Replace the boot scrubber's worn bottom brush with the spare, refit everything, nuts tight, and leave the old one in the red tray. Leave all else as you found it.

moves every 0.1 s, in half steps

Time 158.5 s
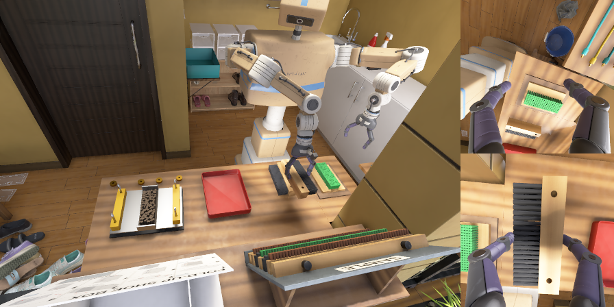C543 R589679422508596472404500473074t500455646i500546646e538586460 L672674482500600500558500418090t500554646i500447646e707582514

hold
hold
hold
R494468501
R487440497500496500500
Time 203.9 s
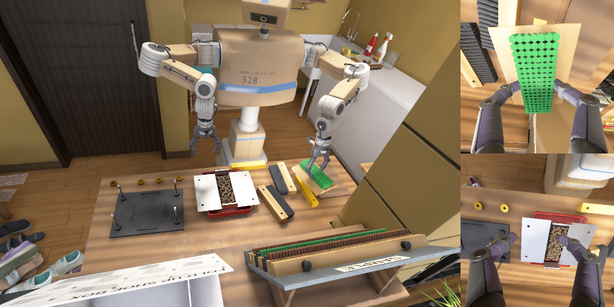C543 R487674443500600500596500527069t500457646i500543646e441583459 L608681430510598483587499550049t500533645i500467646e629592481

L454460470498488501500e426480486
L471472481498492501500e445482492
L486482489e464490495
hold
hold
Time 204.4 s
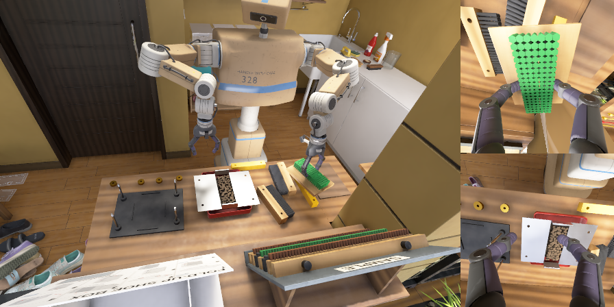C543 R487674443500600500596500527069t500457646i500543646e441583459 L602676425511598483584500554049t500533645i500467646e622589480

hold
L500496504
B500497499
B500488495
B500475489
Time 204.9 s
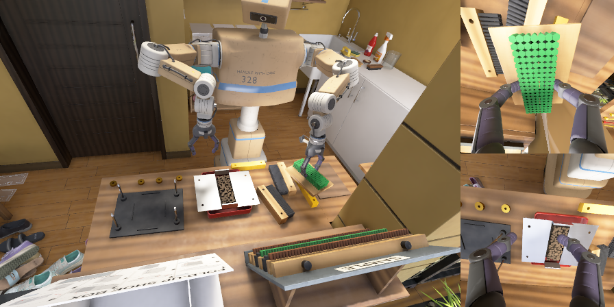C543 R485674443500600500596500526069t500457646i500543646e438583459 L600677425510598483584501553049t500533645i500467646e620589479

B500463483
B499452478
B499444475
B499439473
R504496503 L504496504500498500500 B499436471
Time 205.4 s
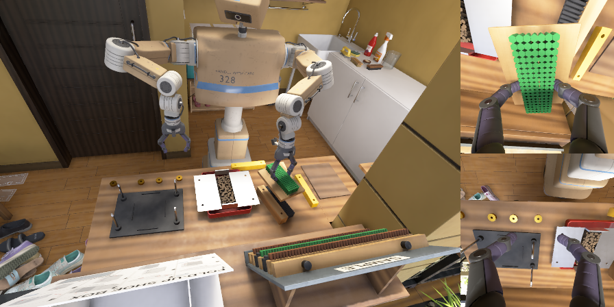C543 R451674444500600500598500518069t500457646i500543646e406583463 L564677416509598482589500546049t500533645i500467646e589589468

B499437472
B499440473
B499448476
B499457480
B499468485
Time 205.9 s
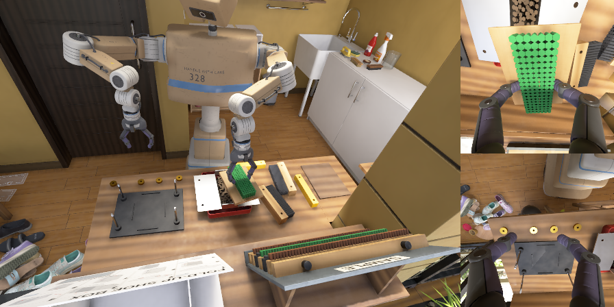C543 R413674447500600500600500509069t500457646i500543646e371582471 L523676409508598481592500539049t500533645i500467646e554589459

B500481491
L506496504 B501491496
B502489495
B505479490
B508466484
